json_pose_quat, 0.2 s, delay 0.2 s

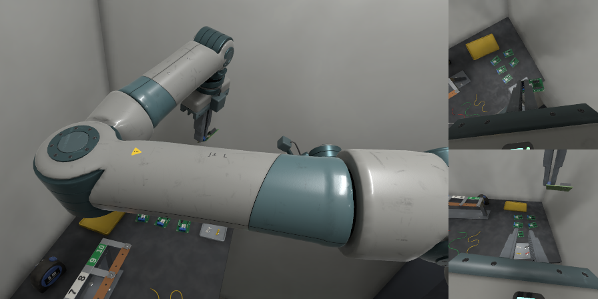R 407 449 218, 24 75 -61, 95 -31 0, 28. L 490 545 315, 23 5 -97, 83 -53 17, 7. Camera -141 514 744, 80 -5 -60, 3 -99 12
{"right": {"position": [0.407, 0.449, 0.218], "rotation": [0.260, -0.727, -0.526, -0.355], "gripper": 0.028}, "left": {"position": [0.490, 0.545, 0.315], "rotation": [0.035, 0.869, 0.481, 0.112], "gripper": 0.007}}

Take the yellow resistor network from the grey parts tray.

{"right": {"position": [0.407, 0.449, 0.169]}, "left": {"position": [0.490, 0.545, 0.265], "rotation": [0.036, 0.871, 0.478, 0.111], "gripper": 0.000}}
